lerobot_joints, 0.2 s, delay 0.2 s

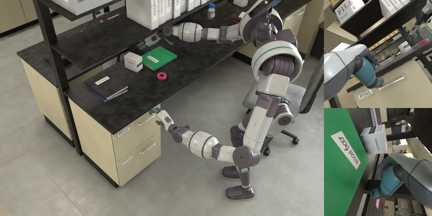R joints 31 51 -3 70 71 -30 -81, 763 -736 845, 52 -52 -68, 75 65 8, 75, tips 21 11 153, 30 106 155, 6 106 154. L joints 33 34 -50 91 21 15 13, 664 -1 772, 57 -58 -58, -41 41 -81, 53, tips 22 -21 153, 30 -94 155, 6 -95 154. Torso joints 517. Camera 611 1537 2319, 0 -72 -69, -100 0 -1
{"right_j1.pos": 30.6, "right_j2.pos": 50.5, "right_j3.pos": -2.6, "right_j4.pos": 70.4, "right_j5.pos": 70.7, "right_j6.pos": -30.3, "right_j7.pos": -81.4, "right_grip.pos": 63, "right_thumb_x.pos": 21.4, "right_thumb_y.pos": 10.6, "right_thumb_z.pos": 153.3, "right_index_x.pos": 29.8, "right_index_y.pos": 105.8, "right_index_z.pos": 154.9, "right_middle_x.pos": 5.9, "right_middle_y.pos": 105.6, "right_middle_z.pos": 154.5, "left_j1.pos": 33.2, "left_j2.pos": 34.1, "left_j3.pos": -50.3, "left_j4.pos": 91.1, "left_j5.pos": 20.9, "left_j6.pos": 15.0, "left_j7.pos": 13.4, "left_grip.pos": 44, "left_thumb_x.pos": 21.6, "left_thumb_y.pos": -21.4, "left_thumb_z.pos": 153.2, "left_index_x.pos": 29.8, "left_index_y.pos": -94.2, "left_index_z.pos": 155.0, "left_middle_x.pos": 5.9, "left_middle_y.pos": -94.7, "left_middle_z.pos": 154.5, "t1.pos": 517.0}

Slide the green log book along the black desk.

{"right_j1.pos": 35.5, "right_j2.pos": 48.2, "right_j3.pos": -4.1, "right_j4.pos": 61.3, "right_j5.pos": 77.1, "right_j6.pos": -31.8, "right_j7.pos": -90.3, "right_grip.pos": 63, "right_thumb_x.pos": 21.7, "right_thumb_y.pos": 10.6, "right_thumb_z.pos": 153.3, "right_index_x.pos": 29.8, "right_index_y.pos": 106.0, "right_index_z.pos": 154.9, "right_middle_x.pos": 5.9, "right_middle_y.pos": 105.5, "right_middle_z.pos": 154.5, "left_j1.pos": 33.2, "left_j2.pos": 34.1, "left_j3.pos": -50.3, "left_j4.pos": 91.2, "left_j5.pos": 20.9, "left_j6.pos": 15.0, "left_j7.pos": 13.4, "left_grip.pos": 44, "left_thumb_x.pos": 21.7, "left_thumb_y.pos": -21.6, "left_thumb_z.pos": 153.2, "left_index_x.pos": 29.8, "left_index_y.pos": -94.4, "left_index_z.pos": 155.0, "left_middle_x.pos": 5.8, "left_middle_y.pos": -94.7, "left_middle_z.pos": 154.5, "t1.pos": 517.0}
